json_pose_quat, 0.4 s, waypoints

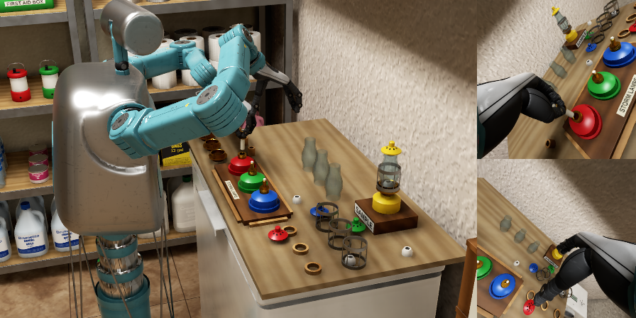R 446 -193 347, 0 0 -100, 100 0 0, 96, tips 15 -12 123, 21 106 124, 4 106 125. L 427 82 165, 5 -1 -100, -92 40 -5, 1, tips 16 -40 123, 21 -54 125, 4 -58 125. Base. Camera -38 -1675 957, 22 87 -44, 97 -26 -2
{"right": {"position": [0.446, -0.193, 0.347], "rotation": [0.001, -0.708, -0.707, 0.000], "gripper": 0.096, "thumb": [0.015, -0.012, 0.123], "index": [0.021, 0.106, 0.124], "middle": [0.004, 0.106, 0.125]}, "left": {"position": [0.427, 0.082, 0.165], "rotation": [0.018, -0.548, 0.836, -0.015], "gripper": 0.001, "thumb": [0.016, -0.040, 0.123], "index": [0.021, -0.054, 0.125], "middle": [0.004, -0.058, 0.125]}, "base": [0.000, 0.000, 0.000]}

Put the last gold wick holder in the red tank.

{"right": {"position": [0.446, -0.193, 0.346], "rotation": [0.000, -0.707, -0.707, -0.002]}, "left": {"position": [0.426, 0.079, 0.162], "rotation": [0.018, -0.547, 0.837, -0.016], "gripper": 0.000, "thumb": [0.015, -0.043, 0.122], "index": [0.021, -0.053, 0.125], "middle": [0.004, -0.054, 0.124]}}
